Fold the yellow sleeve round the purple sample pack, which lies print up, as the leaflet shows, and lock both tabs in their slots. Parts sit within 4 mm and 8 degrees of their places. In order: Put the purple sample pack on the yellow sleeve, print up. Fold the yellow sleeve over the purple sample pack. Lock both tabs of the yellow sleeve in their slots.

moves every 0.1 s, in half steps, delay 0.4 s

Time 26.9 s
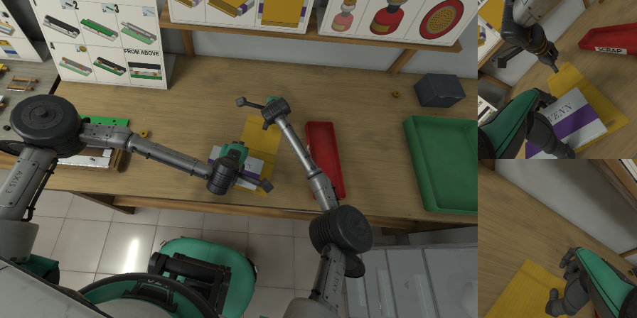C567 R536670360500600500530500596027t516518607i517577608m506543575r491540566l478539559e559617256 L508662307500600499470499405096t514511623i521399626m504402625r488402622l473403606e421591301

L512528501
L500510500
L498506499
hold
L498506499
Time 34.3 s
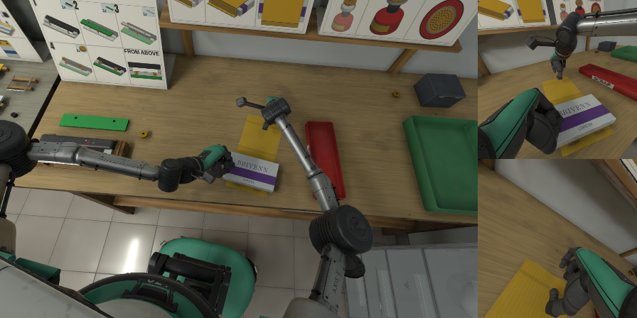C567 R536670360500600500530500596027t516518607i517577608m506543575r491540566l478539559e559617256 L502662307561578488470509405000t521456580i518452625m506456574r490460566l478461560e383606293

R498528501493498502500 L499530498497502479500e488552466
R498522501496498501500 L503526497
R498520499498500501500 L505522497
R499520498 L502524499
R501514498 L501522498
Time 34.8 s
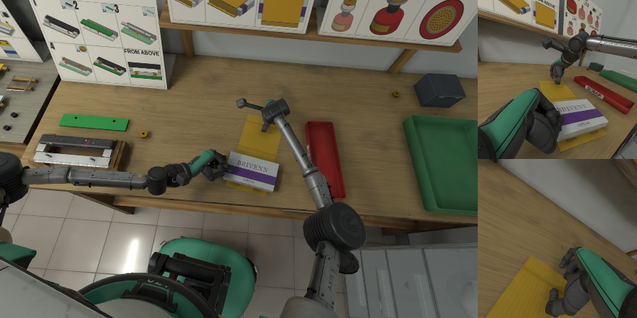C567 R536676360498600494528506596027t516518607i517577608m506543575r491540566l478539559e555618258 L500667307580558484471513405000t521456580i518452625m506456574r490460566l478461560e374620283

hold
Li499499500
hold
Ri499500502
R501508496 Li499501500
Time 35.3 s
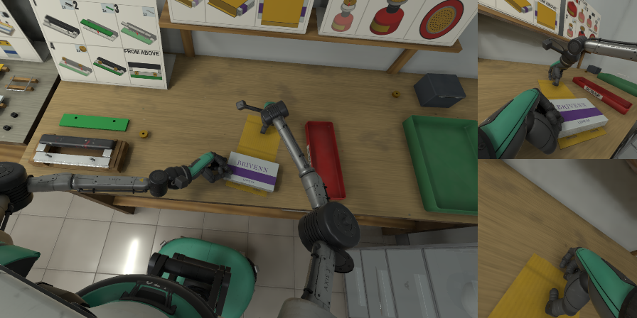C567 R535679360498600494528506596027t516518607i516577607m506543575r491540566l478539559e554619259 L501668307581556485471515405000t521456580i518453624m506456574r490460566l478461560e375623281

R499504489t499500500 Li499500500
R497504487
R497504487
R499502489
R502498494i500498501 Li499500500
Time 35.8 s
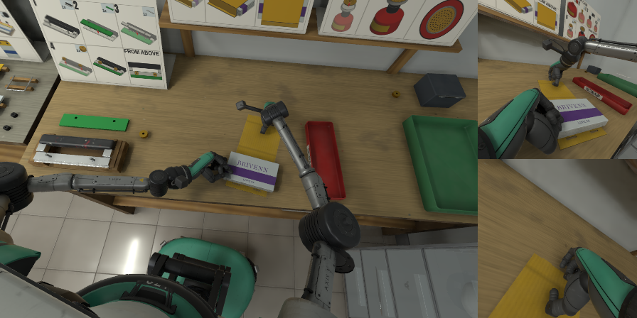C567 R535678360498600494528506596028t516518606i516577607m506543575r491540566l478539559e554619258 L501668307582556485472516405000t521456580i518453624m506456574r490460566l478461560e375623281

R503492497
R501486496 Li499499500
R501476496498500499500i500495499 Li498497501
R500470494496500501500i501494498
R498460491 Li499499500
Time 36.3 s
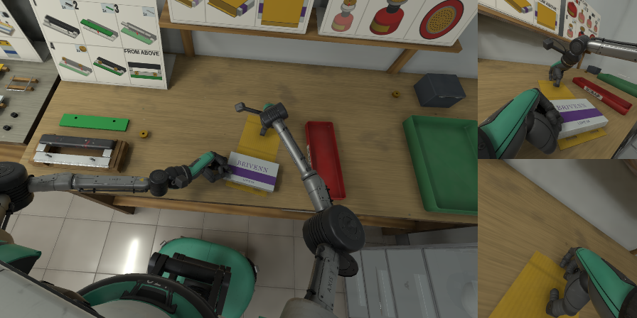C567 R534677358498600494528507596029t516518606i516579609m506543575r491540566l478539559e556620257 L501668307582556484472515405000t521456580i518454624m506456574r490460566l478461560e375623281

R497454487494500500500i501493497 Li498496501
R496446482494500500500i501492497e519476499
R493442478493500502500i501491497 Li499498501
R490440468
R488440460493498502500i501491498
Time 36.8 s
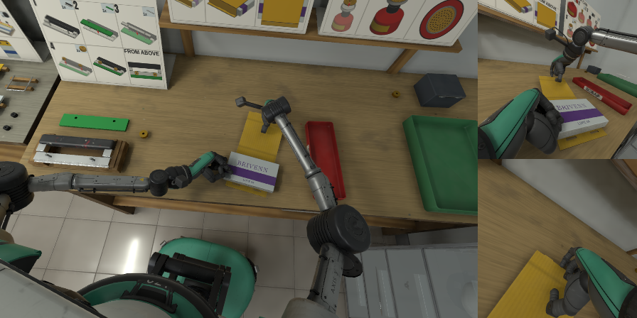C567 R534668356497600491528510595029t516518606i516580608m506543575r491540566l478539559e558617257 L501668307582556484471515405000t521456580i518454624m506456574r490460566l478461560e375623281

R486442451493498502500 Li498495501
R483446446491500502500 Li498494501
R493466463489500501500
R510496501484500504500 Li498494501
R521516522482500504500i500499501 Li498495501
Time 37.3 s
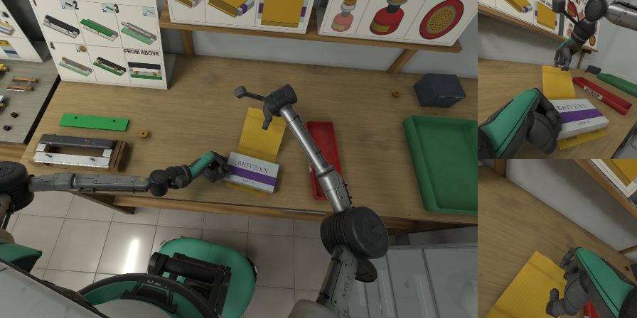C567 R532653349496599488528513595027t516518606i516575606m506543575r491540566l478539559e564612254 L501668307582556484471515405000t521456580i518454624m506456574r490460566l478461560e375623281

R515514521i499503501 Li498495501
Ri499505502
Ri499505501
Rt501500500
hold
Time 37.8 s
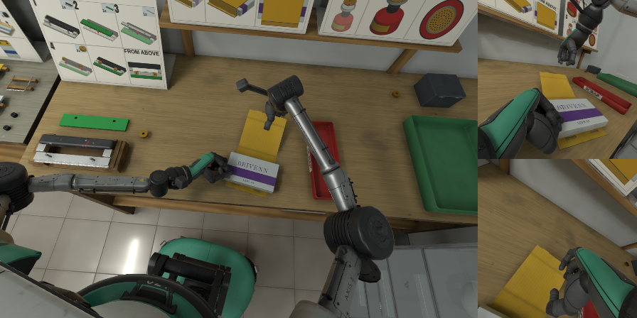C567 R533651347494597478528523593025t516518606i517572607m506543575r491540566l478539559e563610256 L501668307582556484471515405000t521456580i518454624m506456574r490460566l478461560e375623281

Li498494502
R501504504
R501504504 Li498492502
R501504504 Li497492502
hold
Li497492502
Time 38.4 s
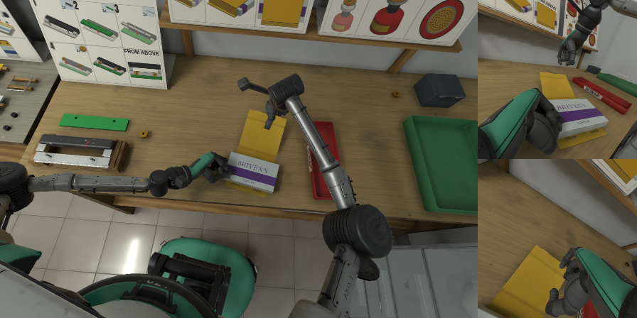C567 R533651347494597478528522593027t516518606i516576608m506543575r491540566l478539559e563610256 L501668307582556484471515405000t521456580i517454624m506456574r490460566l478461560e375623281

Li497491502
hold
Rt500498502i500504502m500501501
Rt501487510i500518506m499504514r499500507l501499503 Li497490502
Rt501471513i502533505m498532537r497514534l501500519
Rt500458504i504542499m498564537r496552548l496527543
Rt497459491i505535494m499578518r496580534l490568535 Li497489503
Rm500554499r498575506l489584503
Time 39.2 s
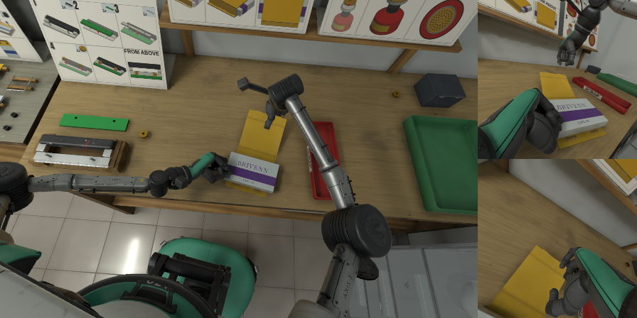C567 R533651347494597478528522593030t517517608i516579609m506544575r490540566l478539560e563610257 L501668306582556484471515405000t521456580i517453624m506456574r490460566l478461560e375623281

Rt499489491i502508496m500525493r502539492l495556485
Rt500496496m500510495r502516492l500522485
R503504503t500501500i500499501m500503500r501503499l502503497 Li497491502
R515518514493500504500t500509507i500493506m500495506r500496505l502493507
R532538527481500508500t500512509i500489509m500489509r500490509l502491509
